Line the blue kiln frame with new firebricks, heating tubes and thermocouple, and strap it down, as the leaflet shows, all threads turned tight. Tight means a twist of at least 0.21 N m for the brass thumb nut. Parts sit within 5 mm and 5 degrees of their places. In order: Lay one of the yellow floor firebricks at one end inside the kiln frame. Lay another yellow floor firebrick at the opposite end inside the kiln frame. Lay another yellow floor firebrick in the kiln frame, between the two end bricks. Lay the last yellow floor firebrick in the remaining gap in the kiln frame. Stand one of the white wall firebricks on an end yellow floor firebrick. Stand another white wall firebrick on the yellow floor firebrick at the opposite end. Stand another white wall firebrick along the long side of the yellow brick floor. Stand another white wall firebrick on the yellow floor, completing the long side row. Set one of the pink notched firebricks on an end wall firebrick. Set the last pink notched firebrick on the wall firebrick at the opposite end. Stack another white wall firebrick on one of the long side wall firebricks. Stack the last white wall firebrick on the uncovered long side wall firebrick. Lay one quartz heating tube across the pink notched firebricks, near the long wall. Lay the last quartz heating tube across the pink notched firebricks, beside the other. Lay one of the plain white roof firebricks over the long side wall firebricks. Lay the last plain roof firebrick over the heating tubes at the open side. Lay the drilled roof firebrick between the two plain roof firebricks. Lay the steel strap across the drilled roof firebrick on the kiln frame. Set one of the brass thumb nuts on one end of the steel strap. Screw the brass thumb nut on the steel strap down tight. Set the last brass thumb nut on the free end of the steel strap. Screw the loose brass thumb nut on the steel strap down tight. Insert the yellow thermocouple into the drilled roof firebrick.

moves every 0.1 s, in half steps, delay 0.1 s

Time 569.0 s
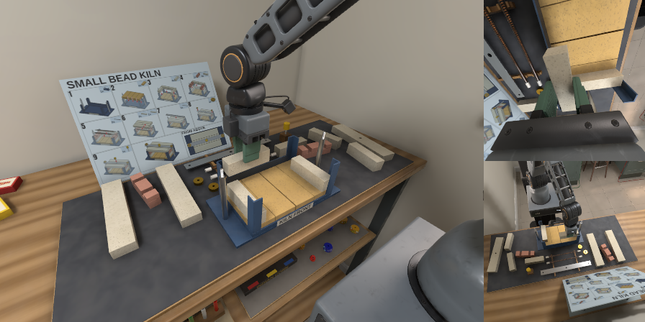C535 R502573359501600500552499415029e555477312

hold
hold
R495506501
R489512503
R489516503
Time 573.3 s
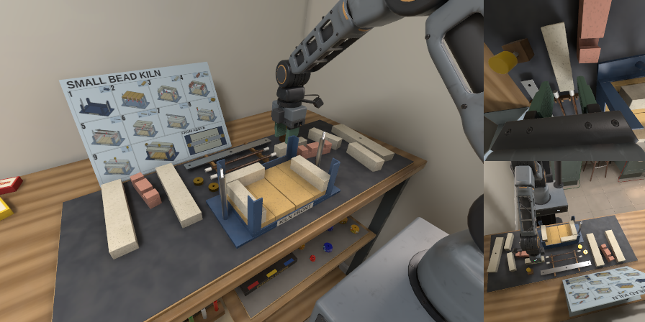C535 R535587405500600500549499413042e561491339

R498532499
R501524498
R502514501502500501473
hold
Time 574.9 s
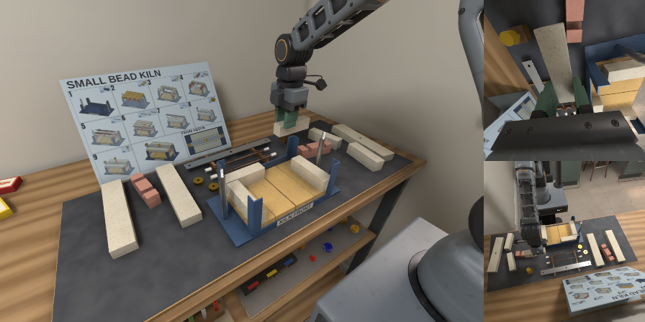C535 R530565395500600500549500413029e564480326

R458438401500496500500
R457470396
R458502401498498499500
R470544429498498499500
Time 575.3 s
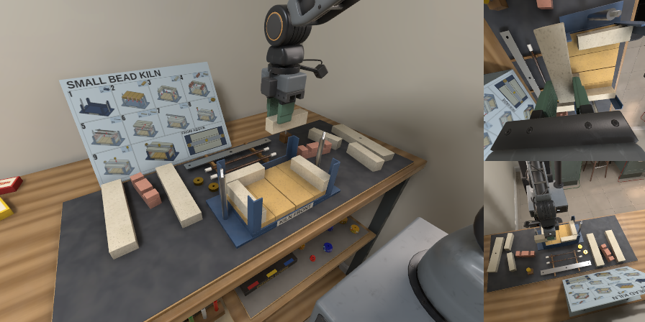C535 R521558374501600501551500414029e566473311

R482576459
R492576482
R499554495
R500528500
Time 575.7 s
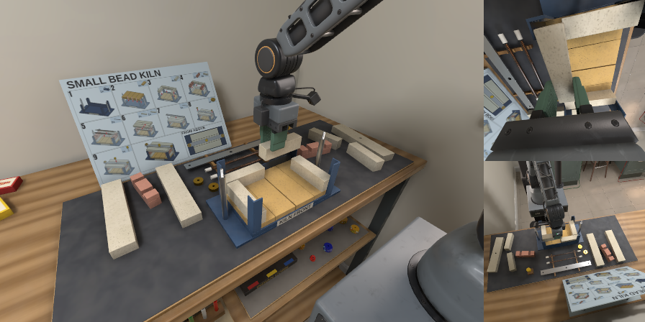C535 R519572368501600500552500414029e562475313

hold
hold
hold
R503504506
R505510512
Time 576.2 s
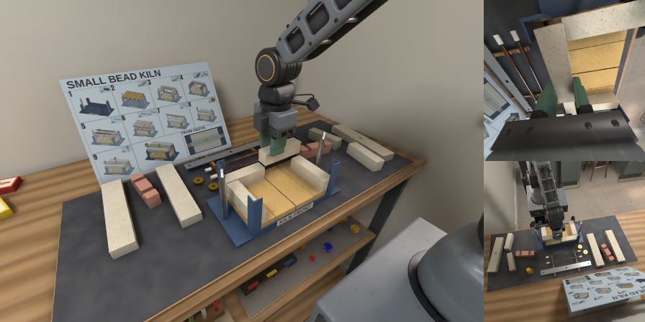C535 R519573368500600500552500414029e562475314

R503514511
R502516504
R500522500
R500528500
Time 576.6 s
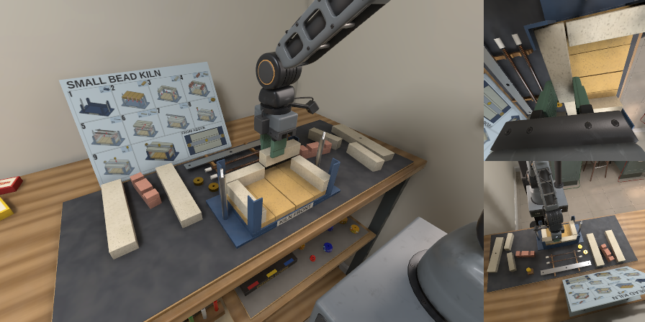C535 R520577370500600500552500414029e560477316

R500530500
R500528500
R500522500
R499516502
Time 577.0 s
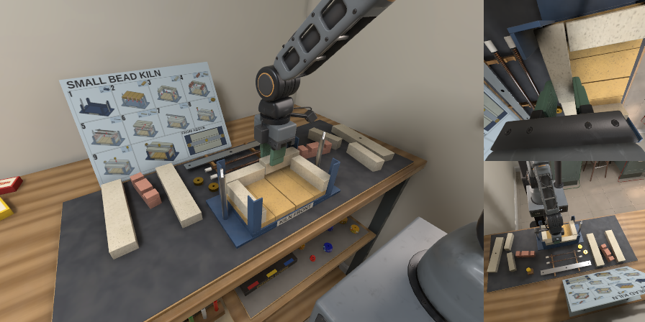C535 R519583370501600500552500414029e558478319

hold
hold
R500500500500500500500
hold
R500502500500500500510
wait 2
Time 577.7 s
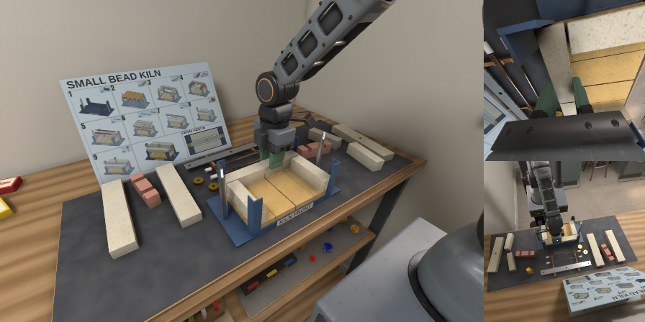C535 R519584370500600500552500414029e558479320

hold
hold
hold
R502496501
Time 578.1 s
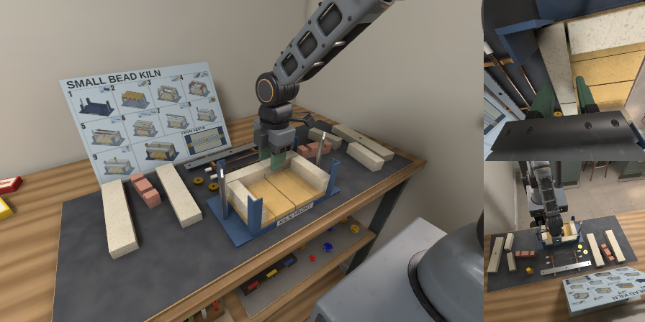C535 R519585370500600500552500414039e558479320

R502480501
R505460503500500500503
R515436514500502500500
R530422527500504500500
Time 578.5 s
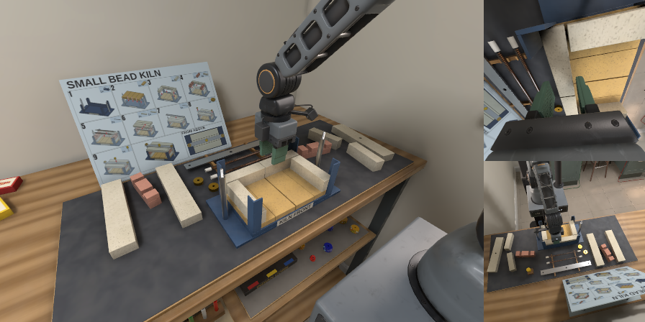C535 R521576371500600500551500414039e561476316

R552434546500506500500
R569456561500510500500
R579488572498512499500
R582512574498512499500
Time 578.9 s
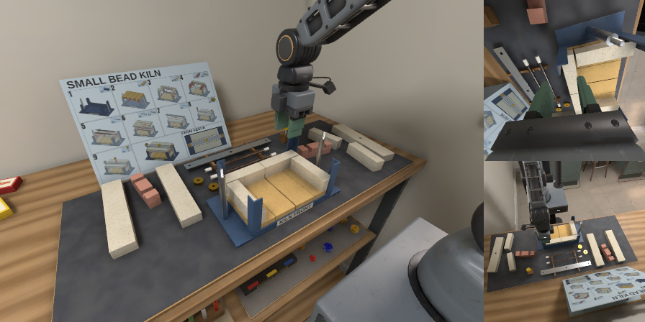C535 R535566384500600500545500411042e567475318

R579532572500510500500
R574546567501510498500
R567558560501508498500
R555564548501506498500
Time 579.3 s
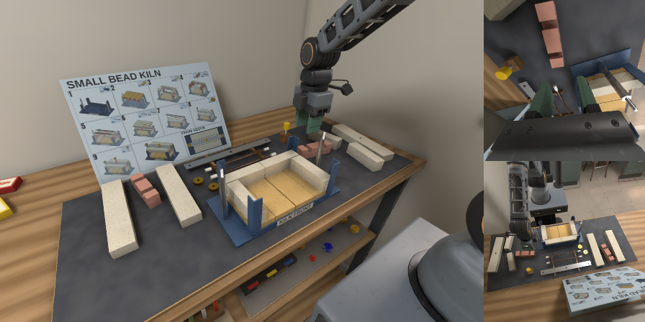C535 R551575398500600499539499408042e570481329

R536556530503506499500
R517542515
R504522505
R501508503500500500500
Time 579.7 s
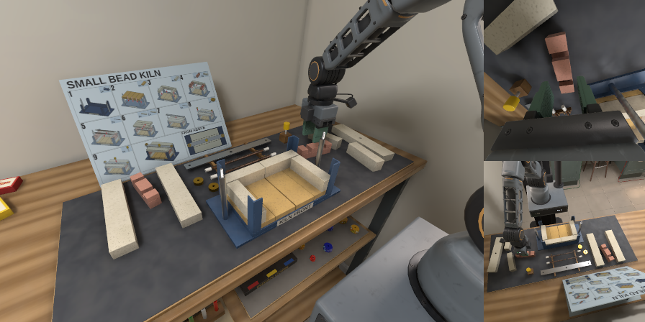C535 R556584402500600500536500407042e571485335

hold
hold
R499514497
R501530498
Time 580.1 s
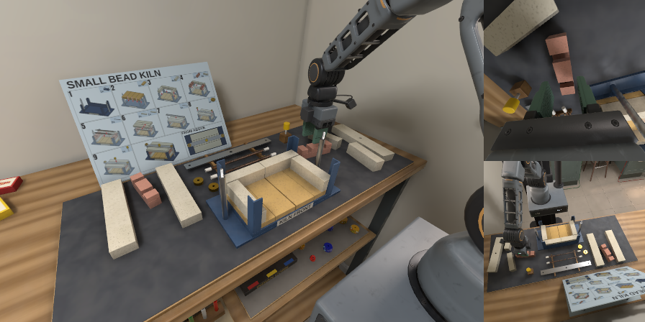C535 R556586402500600500536500407042e571485336

R500538500
R500536500
R500524500
R500514500500500500473
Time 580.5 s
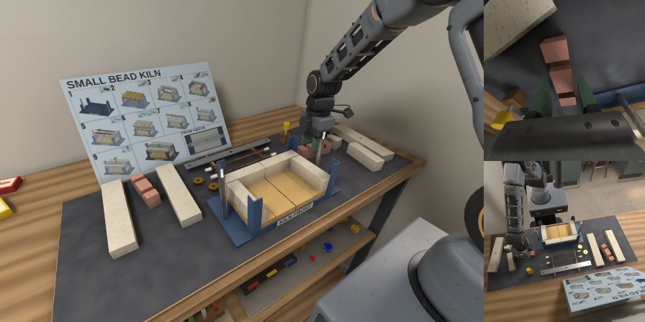C535 R556593402500600500536500407042e570488339

R500506500
R500502500
hold
hold
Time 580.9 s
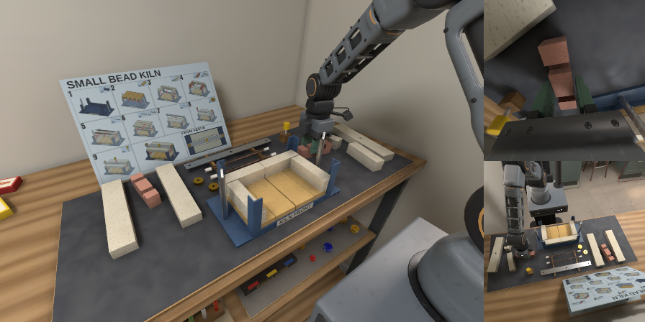C535 R556594402500600500536500407030e570489340

hold
R500496500
R500478500
R500454500500498500500
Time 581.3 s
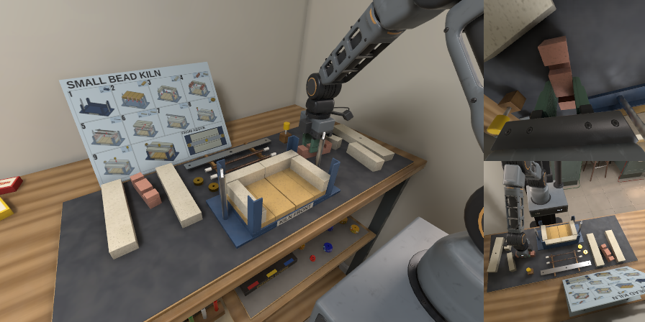C535 R556592402500600500536500407029e570488339

R498422496500494500500
R496398491500486500500
R493388477500472500500
R490392466498460499500
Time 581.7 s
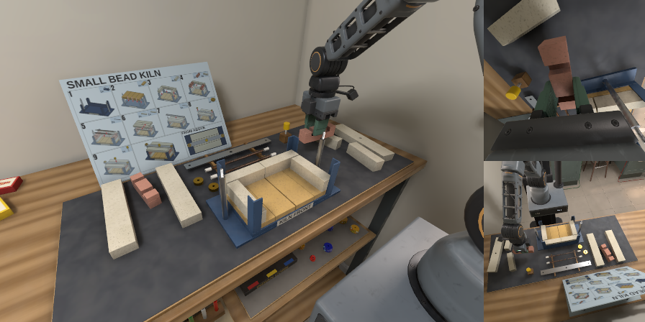C535 R555572400500600500547500412029e572480328

R487406455498448499500
R485422447500436500500
R483440439500428500500
R482454436498424499500
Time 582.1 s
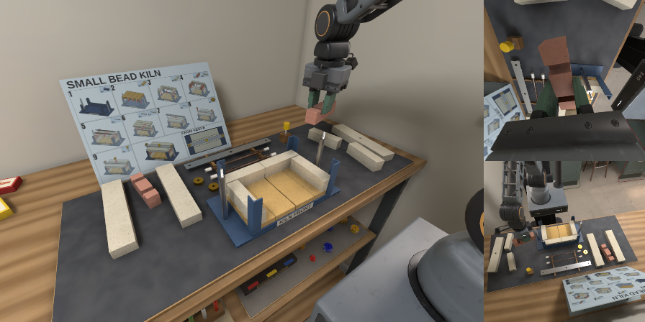C535 R552554389500600500581500442029e574472313

R481472438498424499500
R482484436498424499500
R482498436500424500500
R482510436499422502500
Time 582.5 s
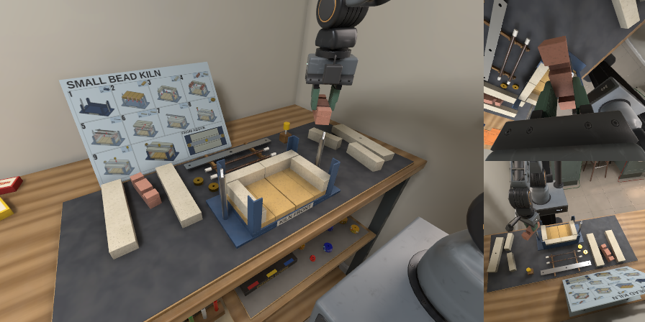C535 R548550375501600500600499496029e577469301

R482528436497424501500
R483546442498430499500
R487570455500446500500
R493588473500466500500
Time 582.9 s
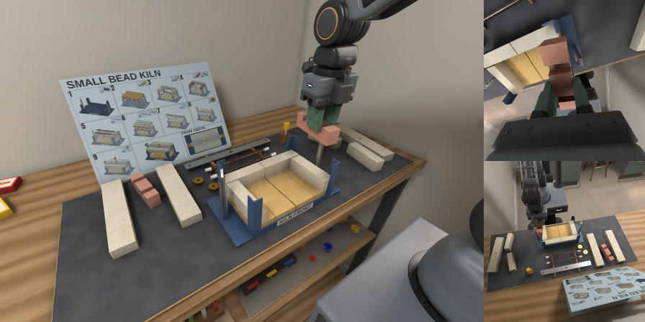C535 R544560362501600500589499545029e578468297

R498576487500484500500
R499550497
R500524500
R500508500500500500500
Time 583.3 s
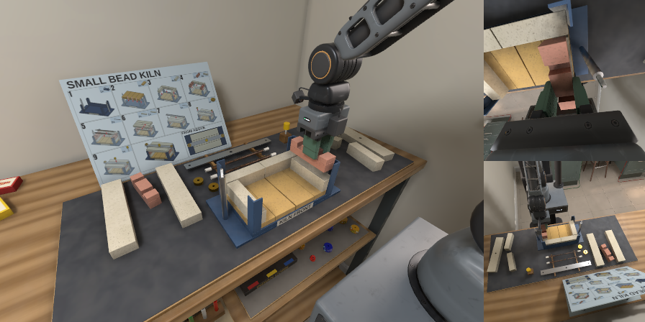C535 R544572361501600500586500552029e575469302

hold
hold
R503508499
R505518499
R508518498
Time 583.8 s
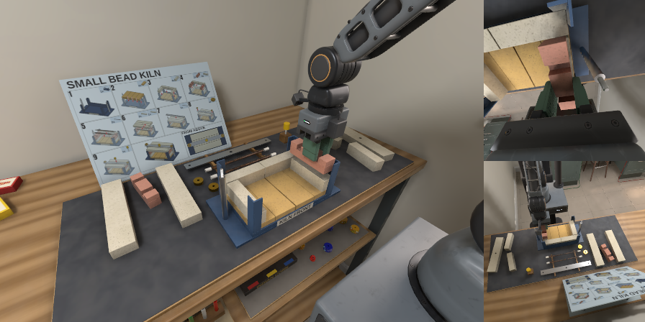C535 R544574360501600500586499552029e574470303

R508514498
R505510499
R504506500
hold
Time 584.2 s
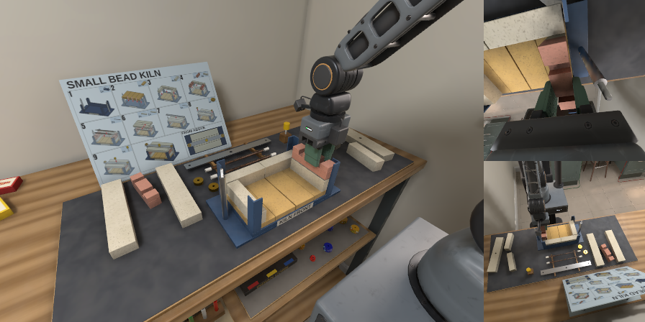C535 R545577360501600500586500552029e574470304

R500500500
hold
hold
R500500500500498500510
R500500500500498500508
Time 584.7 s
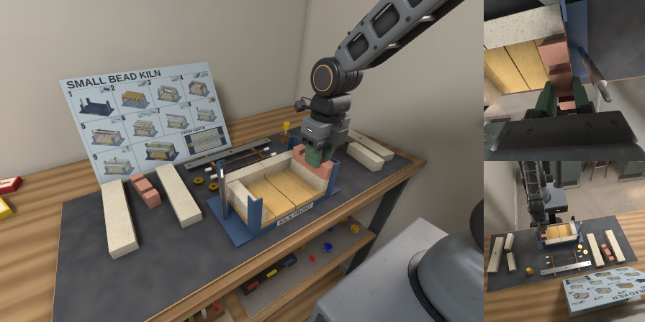C535 R546577360501600500585500552029e574470304

hold
hold
hold
hold
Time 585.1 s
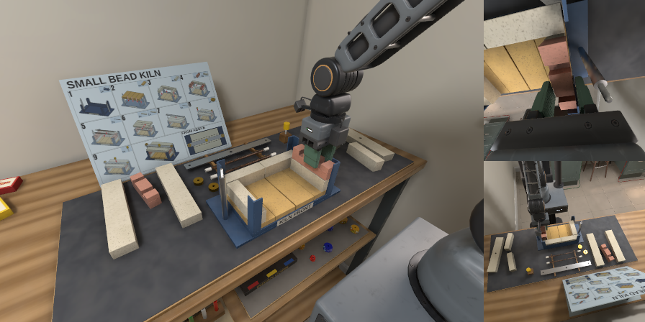C535 R546577360501600500585500552037e574470304

R500498500
R500486500
R496472500500500500505
R475468499
R448472497500498500500
